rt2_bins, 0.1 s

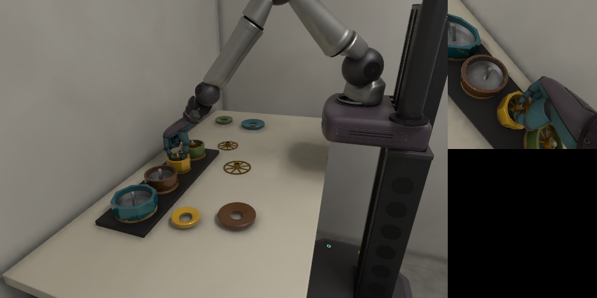R 595 246 64, 0 0 -100, 95 31 1, 11, tips 15 28 124, 15 64 125, 7 45 62, -10 43 56, -22 41 51. Base. Camera 111 988 490, 35 -83 -42, -93 -37 -5

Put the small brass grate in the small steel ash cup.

0 128 128 128 128 128 128 215 128 128 128 128 129 128 128 128 129 128 127 129 128 128 128 128 128 128
